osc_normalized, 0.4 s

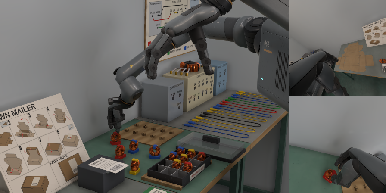R 551 -532 75, 3 -5 -100, 34 -94 6, 28, tips 17 25 124, 26 69 125, 6 69 125, -13 40 67. L 494 352 503, 0 0 -100, -100 0 0, 96, tips 17 13 122, 29 -106 123, 6 -107 125, -18 -107 121. Base. Camera 690 1203 687, -14 -95 -27, -99 14 1

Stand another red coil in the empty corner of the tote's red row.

[0.008, -0.010, -0.156, -0.007, 0.005, -0.024, 0.93, 0.003, 0.046, 0.000, -0.012, -0.078, -0.005, 0.000, -0.063, -0.005, 0.000, 0.000, 0.000, 0.000, 0.000, 0.000, 0.000, 0.000, 0.000, -1.00, 0.000, 0.000, 0.000, 0.000, 0.000, 0.000, 0.000, 0.000, 0.000, 0.000, 0.000, 0.000, 0.000, 0.000, 0.000]
